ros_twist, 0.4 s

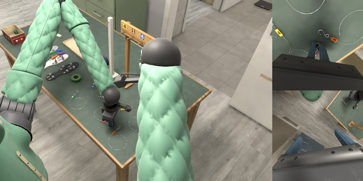R 543 11 493, 0 0 -100, 0 100 0, 110. L 444 370 12, 0 0 -100, -45 -89 0, 14. Camera 429 -377 1006, 12 70 -71, 99 -12 5

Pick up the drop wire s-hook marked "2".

right_twist: {linear: {x: 0.004, y: 0.008, z: -0.004}, angular: {x: 0.01, y: 0.03, z: -0.02}}
right_gripper: {position: 0.110}
left_twist: {linear: {x: 0.000, y: 0.000, z: 0.013}, angular: {x: 0.00, y: 0.00, z: 0.00}}
left_gripper: {position: 0.000}
